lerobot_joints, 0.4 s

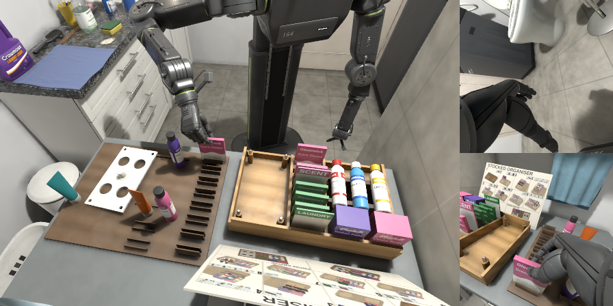R joints 113 121 -128 133 61 -40 55, 364 -377 892, 21 46 -87, 91 -40 1, 1, tips 12 29 104, 14 49 105, 5 37 61, -8 34 54, -18 33 48. L joints 13 14 -106 22 64 -55 136, 83 318 392, -47 -15 -87, 25 -97 3, 81, tips 13 10 103, 18 -89 104, 3 -90 105, -11 -90 102, -24 -88 86. Torso joints 682. Base. Camera 853 -417 1428, -62 12 -78, 24 97 -4
{"right_j1.pos": 113.2, "right_j2.pos": 121.3, "right_j3.pos": -127.8, "right_j4.pos": 133.4, "right_j5.pos": 60.9, "right_j6.pos": -39.6, "right_j7.pos": 55.0, "right_grip.pos": 1, "right_thumb_x.pos": 12.3, "right_thumb_y.pos": 29.3, "right_thumb_z.pos": 104.2, "right_index_x.pos": 13.6, "right_index_y.pos": 48.7, "right_index_z.pos": 105.4, "right_middle_x.pos": 5.2, "right_middle_y.pos": 36.8, "right_middle_z.pos": 60.6, "right_ring_x.pos": -8.1, "right_ring_y.pos": 33.6, "right_ring_z.pos": 53.6, "right_little_x.pos": -17.7, "right_little_y.pos": 32.9, "right_little_z.pos": 48.2, "left_j1.pos": 13.4, "left_j2.pos": 13.8, "left_j3.pos": -106.1, "left_j4.pos": 21.7, "left_j5.pos": 64.2, "left_j6.pos": -54.6, "left_j7.pos": 136.0, "left_grip.pos": 100, "left_thumb_x.pos": 12.6, "left_thumb_y.pos": 10.4, "left_thumb_z.pos": 103.3, "left_index_x.pos": 17.7, "left_index_y.pos": -89.0, "left_index_z.pos": 104.3, "left_middle_x.pos": 3.3, "left_middle_y.pos": -89.5, "left_middle_z.pos": 105.2, "left_ring_x.pos": -10.5, "left_ring_y.pos": -90.1, "left_ring_z.pos": 102.1, "left_little_x.pos": -23.7, "left_little_y.pos": -87.9, "left_little_z.pos": 85.7, "t1.pos": 682.0, "forward.pos": 0.0, "left.pos": 0.0, "turn_left.pos": 0.0}

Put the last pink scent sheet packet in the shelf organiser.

{"right_j1.pos": 116.0, "right_j2.pos": 119.1, "right_j3.pos": -109.6, "right_j4.pos": 136.0, "right_j5.pos": 77.9, "right_j6.pos": -57.4, "right_j7.pos": 54.7, "right_grip.pos": 0, "right_thumb_x.pos": 12.5, "right_thumb_y.pos": 32.9, "right_thumb_z.pos": 103.2, "right_index_x.pos": 13.7, "right_index_y.pos": 45.2, "right_index_z.pos": 104.3, "right_middle_x.pos": 5.2, "right_middle_y.pos": 36.9, "right_middle_z.pos": 59.5, "right_ring_x.pos": -8.1, "right_ring_y.pos": 34.1, "right_ring_z.pos": 52.9, "right_little_x.pos": -17.5, "right_little_y.pos": 32.9, "right_little_z.pos": 48.1, "left_j1.pos": 12.9, "left_j2.pos": 12.6, "left_j3.pos": -105.7, "left_j4.pos": 19.2, "left_j5.pos": 64.7, "left_j6.pos": -54.0, "left_j7.pos": 134.6, "left_grip.pos": 100, "left_thumb_x.pos": 12.6, "left_thumb_y.pos": 10.3, "left_thumb_z.pos": 103.3, "left_index_x.pos": 17.7, "left_index_y.pos": -89.0, "left_index_z.pos": 104.3, "left_middle_x.pos": 3.3, "left_middle_y.pos": -89.5, "left_middle_z.pos": 105.2, "left_ring_x.pos": -10.5, "left_ring_y.pos": -90.1, "left_ring_z.pos": 102.1, "left_little_x.pos": -23.7, "left_little_y.pos": -87.9, "left_little_z.pos": 85.7, "t1.pos": 683.2, "forward.pos": 0.1, "left.pos": -0.1, "turn_left.pos": 0.0}
